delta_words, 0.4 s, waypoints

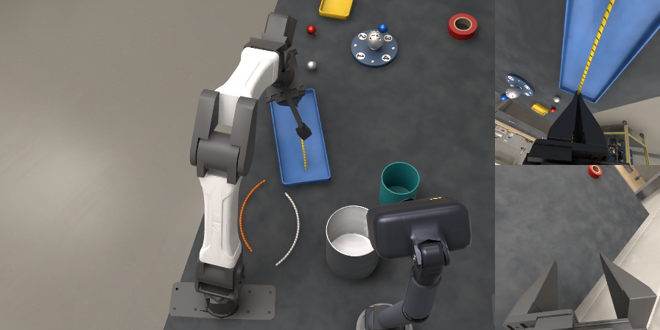R 488 1327 800, -11 73 68, 67 -45 59, 75. L -5 1403 1004, 17 90 40, -96 24 -14, 1. Camera 2264, -6 85 52, 100 7 0

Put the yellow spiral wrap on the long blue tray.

L right 1 down 27 away 4 cw 1 close 1
